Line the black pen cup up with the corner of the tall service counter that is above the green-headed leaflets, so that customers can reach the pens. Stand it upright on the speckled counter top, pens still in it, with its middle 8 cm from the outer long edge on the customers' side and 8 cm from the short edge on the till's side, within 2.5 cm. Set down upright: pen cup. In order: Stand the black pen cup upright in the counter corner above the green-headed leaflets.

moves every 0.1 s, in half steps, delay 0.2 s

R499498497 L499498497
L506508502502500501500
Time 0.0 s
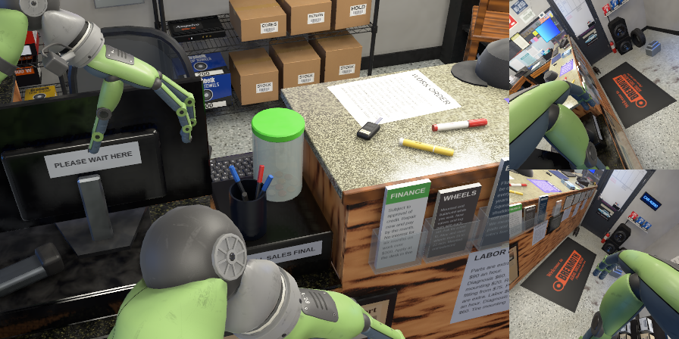C537 R511636336500600500597500524118t515472641i523610644m506610644e459626250 L454626434500600500403500476118t515527641i523390644m506390644e374632385

L516526510504500501500
L530550518511498504500
L542570527520496509500
L551582530532494513500
L555588531539494515500
L557588532543494517500
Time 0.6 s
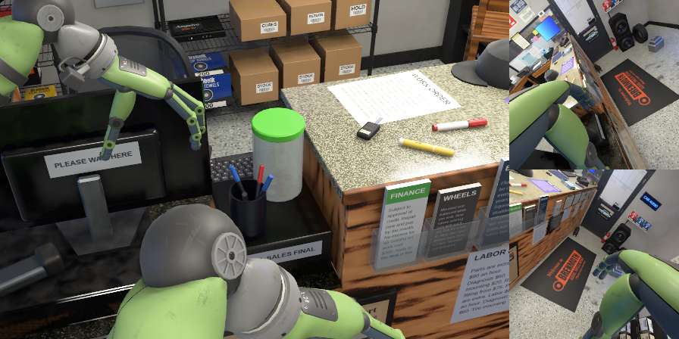C537 R511636337500600500597500524118t515472641i523610644m506610644e459626250 L458633437498600505403499475118t515527641i523390644m506390644e373632385

L555588531546494515500
L555590531545492517500
L555590531546492515500
L555592531543492517500
L557592532543494517500
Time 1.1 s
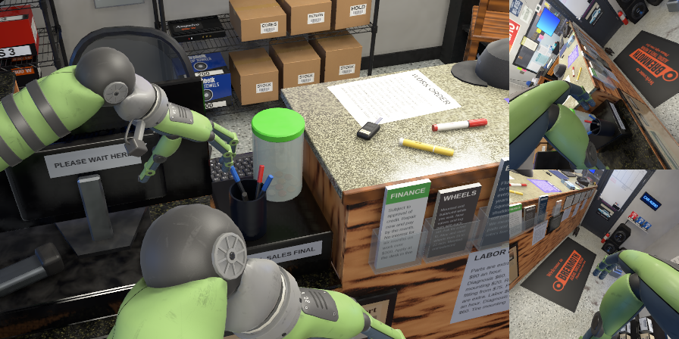C537 R511636336500600500597500524118t515472641i523610644m506610644e459626250 L470653447484592536405496468118t515527641i523390644m506390644e375630381

R499500497 L557592532543494517500
L556592534545494517500
L554592533545494517500
L554594535545494517500
L553594537545494517500
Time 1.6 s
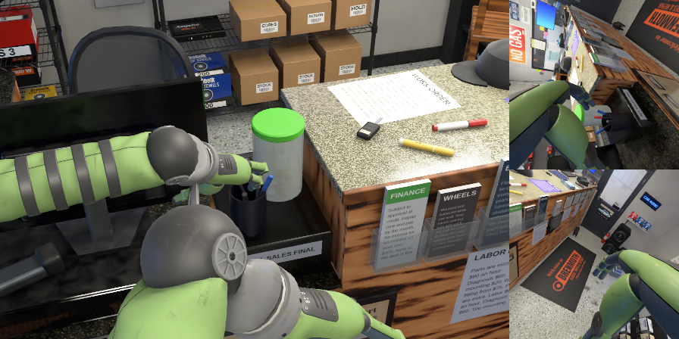C537 R511636336500600500597500524118t515472641i523610644m506610644e459626250 L481672456470574561408495461118t515527641i523390644m506390644e385628382

L552594539545494517500
L552594541545494517500
L551592544545494517500
L549594550544494515500
L546594558544494515500
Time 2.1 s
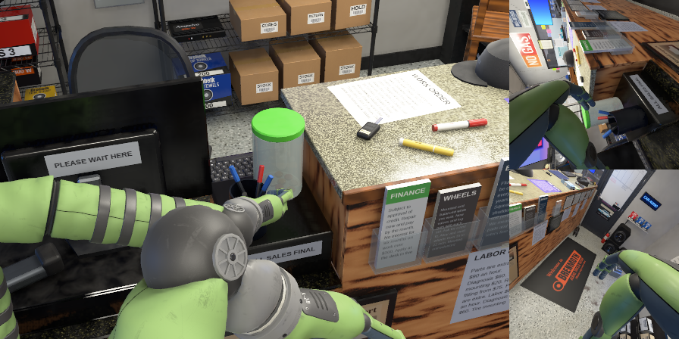C537 R511636336500600500597500524118t515472641i523610644m506610644e459626250 L491690465459547578411496455118t515527641i523390644m506390644e405629397

L538592568536496512500
L531584578524498510500
L516566579513498504500
L504546571
L496524549
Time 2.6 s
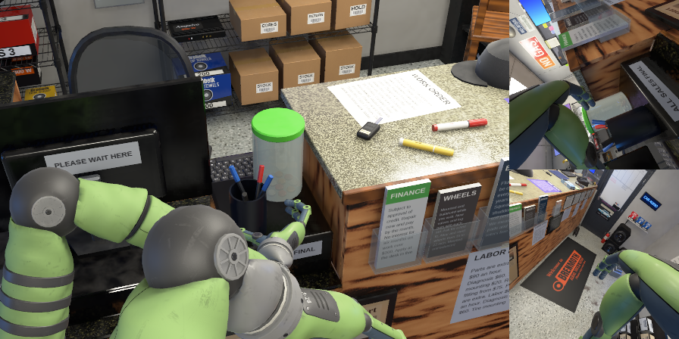C537 R511636337500600500597500524118t515472641i523610644m506610644e459626249 L500708479453522585413500451118t515527641i523390644m506390644e427640414

hold
hold
hold
hold
L499498497
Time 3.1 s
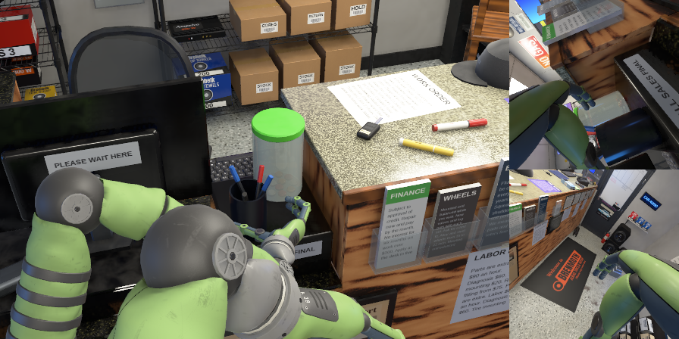C537 R511636337500600500597500524118t515472641i523610644m506610644e459626249 L500713488452521585413500451118t515527641i523390644m506390644e428642417

hold
L497496495
hold
hold
L499496497
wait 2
L496498501m500501500
L489508515t500496502i500505500m500505500
L478520533
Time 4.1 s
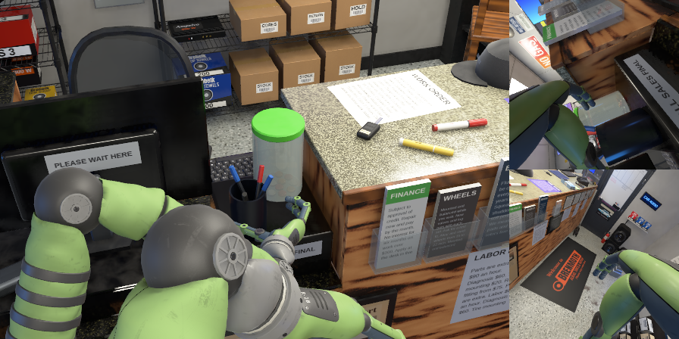C537 R511636337500600500597500524118t515472641i523610644m506610644e459626250 L500713488452521585413500451118t515527641i523390644m506390644e428642417

L468532557i500505500m500505500
L460538569t500494501i500505500m500505500
L456538574t500494500i500505500m500505500
L461532567t500495500i500505500m500505500
L468524552t500496500i500505500m500505500
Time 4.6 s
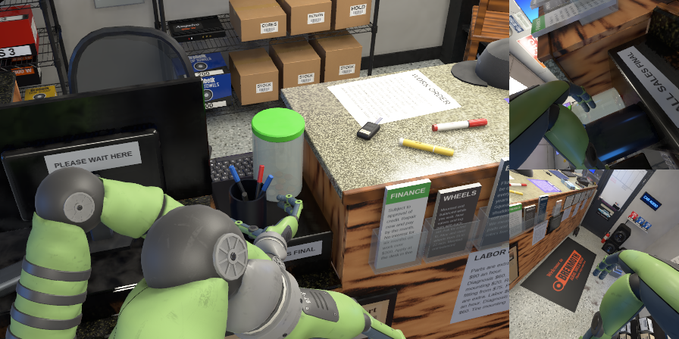C537 R511636337500600500597500524118t515472641i523610644m506610644e459626250 L495718497452521585413500451108t515520643i523397644m506397644e427644420

L475514538t499497503i500505500m500505500
L485506520t500495500i500505500m500505500
Lt500497500i500505500m500505500
Lt500495498i500505500m500505500
Li500505500m500505500
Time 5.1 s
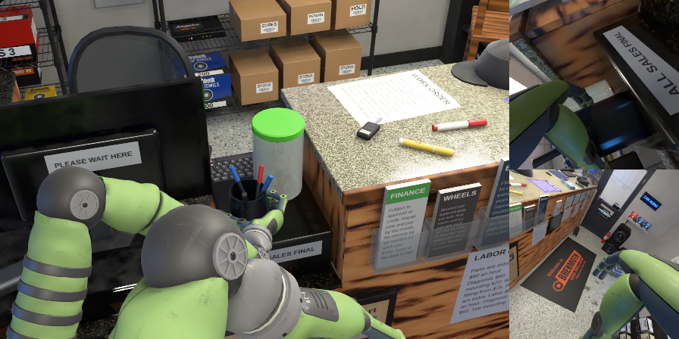C537 R511636337500600500597500524118t515472641i523610644m506610644e459626249 L489723507452521585413500451093t515513645i523405644m506405644e426645422

Li500499500m500505500
Lt500497498i500498500m500505500
Lt500498501i500501500m501500500
Lt501491505i500509500m500504499
Lt501484507i499514500m500507499
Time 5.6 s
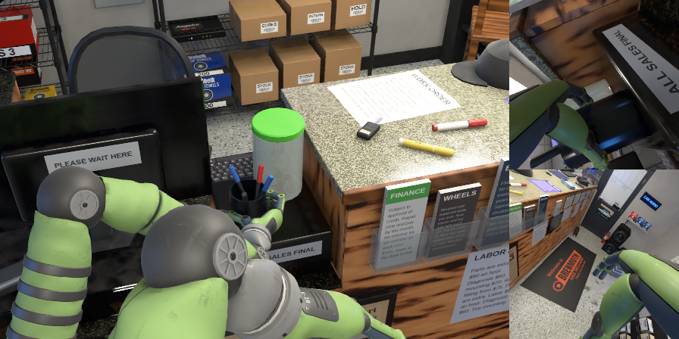C537 R511636337500600500597500524118t515472641i523610644m506610644e459626249 L489723507452521585413500451093t514515642i523406644m506409644e426645422

Lt501481505i499515499m500508499
Li499514499m500508499
Lt500487501i499513499m500507499
L499488497m500507499
L499472497
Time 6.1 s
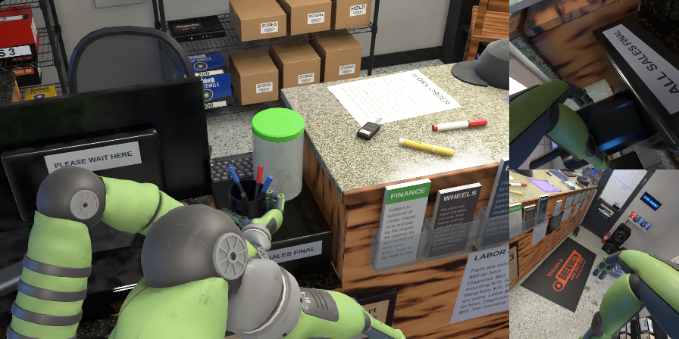C537 R511636337500600500597500524118t515472641i523610644m506610644e459626250 L490723507452521585413500451080t515507648i523411644m506412644e426645422

L501446498t500481503i500512499m500506499
L503418497
L509396497
L515382499
L523374499
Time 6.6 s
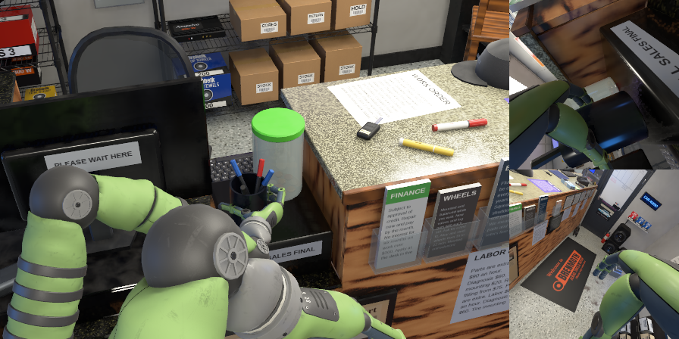C537 R511636337500600500597500524118t515472641i523610644m506610644e459626249 L490715507452521585413500451087t515511644i524409644m506410644e423641418

L529374501
L535376501
L540384501
L540398501t502482504i499515499m499509499
L536418499
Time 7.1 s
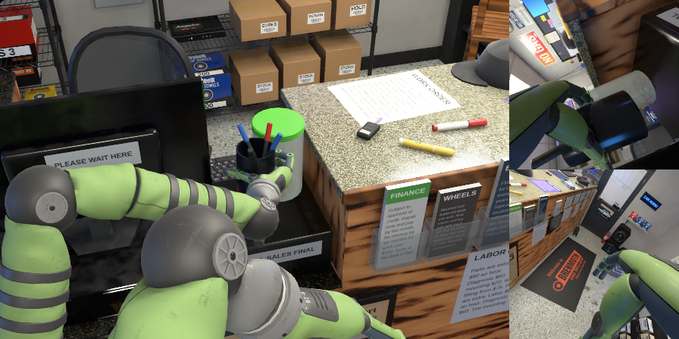C537 R511636337500600500597500524118t515472641i523610644m506610644e459626249 L495692508452521585413500451087t514511644i524409644m506409644e420638413

L525444500
L513468498
hold
hold
hold
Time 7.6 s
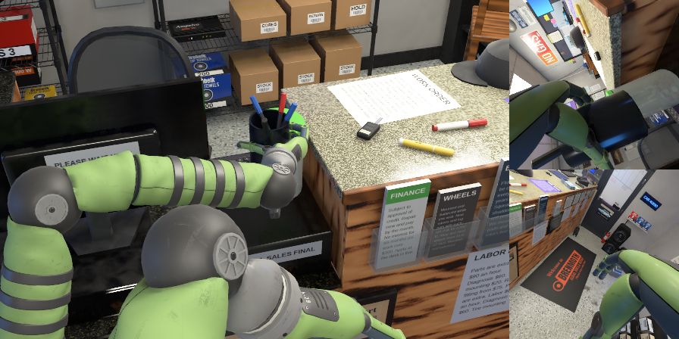C537 R511636337500600500597500524118t515472641i523610644m506610644e459626250 L502676508452521585413500451088t516512644i524409644m506410644e421637412

L522498499500502500500e512512515
L546498501500504500500
L583498505500508500500
L609496507500510500500
L628496507500514500500
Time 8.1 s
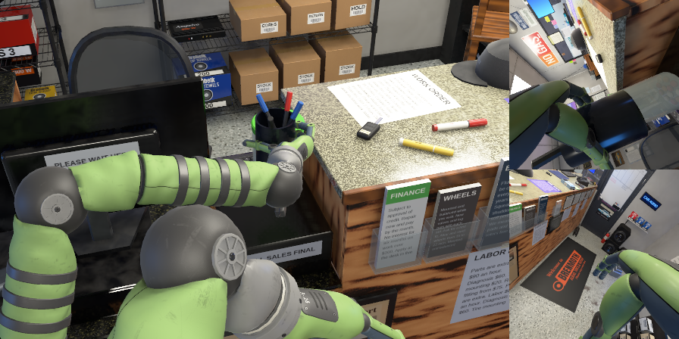C537 R511636337500600500597500524118t515472641i523610644m506610644e459626250 L508676509454521586412500453088t516512644i524409644m506410644e425640415

L637496508500516500500t500481504
L637496508502516501500
L632496508503514499500
L622498507503510499500
L608504507e594572515
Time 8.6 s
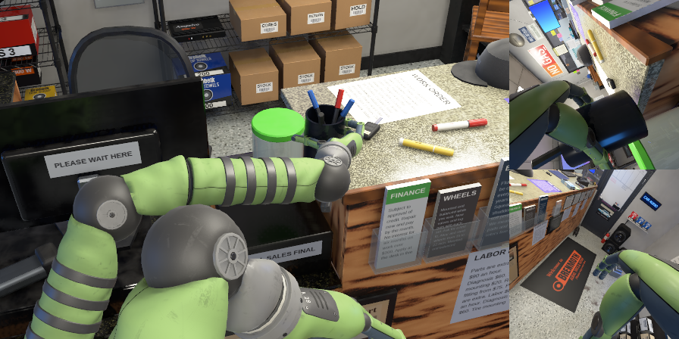C537 R511636337500600500597500524118t515472641i523610644m506610644e459626249 L536676512462521590408500461088t515512643i523409644m506409644e444651421

L583518505
L558532503
L534536501
L518532498
L505518497500502500500
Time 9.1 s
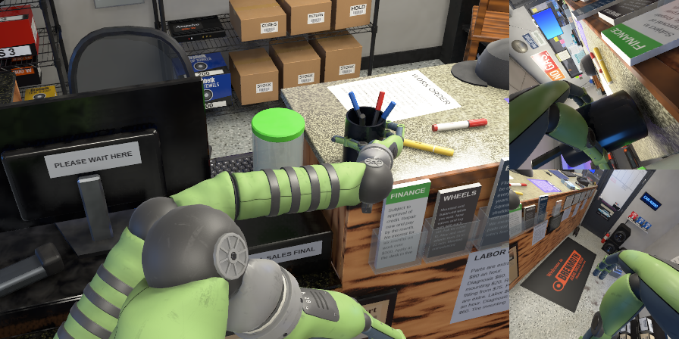C537 R511636337500600500597500524118t515472641i523610644m506610644e459626249 L554681513464521591407500463088t515512643i523409644m506409644e460664423

hold
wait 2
Lt501485504i500511500m501507499
L499502497t500495502i500504500m500502500
L499500497t500501502i500499500m500499500
L499498497i500499500m500499500
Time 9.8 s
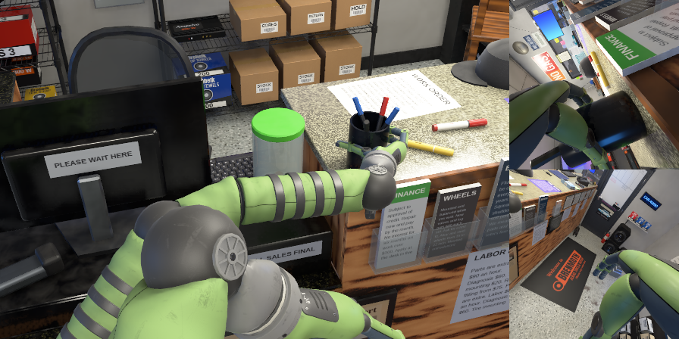C537 R511636336500600500597500524118t515472641i523610644m506610644e459626249 L555683513465521591407501464088t514512643i523408644m506409644e460664423

Lt501502499i500498500m500498500
L497494495t501498500i500497500m500497500
L500492487t500508498i500493500m500492500
L506492475t501506500i500488500m500487500
L515490454t501514496i500486500m500485500
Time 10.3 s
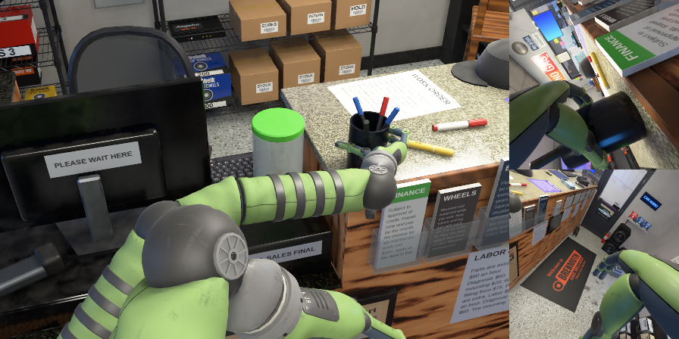C537 R511636337500600500597500524118t515472641i523610644m506610644e459626249 L555683513465521591407500464094t514514644i523404644m506405644e460664423

L522488436t501510497
L530484411
L538482394
L541480385
L542480388e534500463
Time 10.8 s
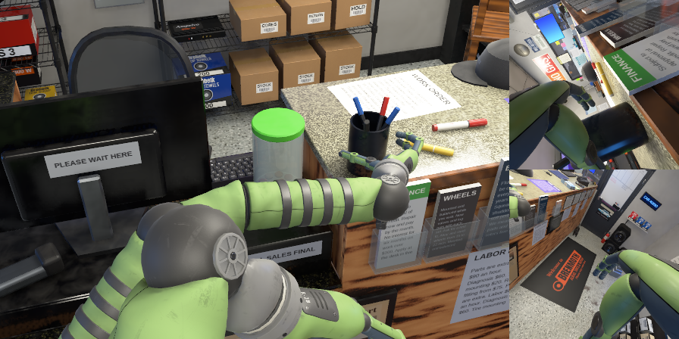C537 R511636337500600500597500524118t515472641i523610644m506610644e459626249 L559681502465521591407500464118t515527641i523390644m506390644e462663420

L534482404e531504470
L525486426
L513490456
L506494477
hold
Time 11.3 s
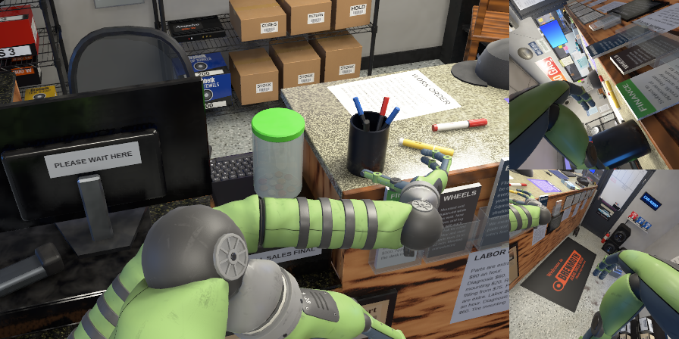C537 R511636336500600500597500524118t515472641i523610644m506610644e459626249 L567678481465521591407500464118t515527641i523390644m506390644e468661412

L499498497
hold
hold
hold
hold
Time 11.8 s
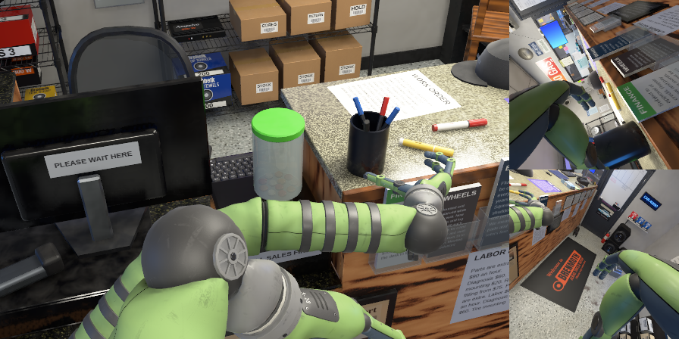C537 R511636336500600500597500524118t515472641i523610644m506610644e459626249 L568678481465521591407500464118t515527641i523390644m506390644e468662412

L496496499
hold
hold
hold
hold
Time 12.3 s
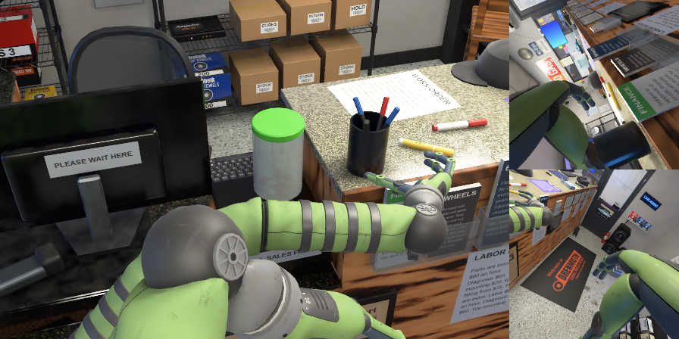C537 R511636336500600500597500524118t515472641i523610644m506610644e459626249 L568678481465521591407500464118t515527641i523390644m506390644e468662412

done
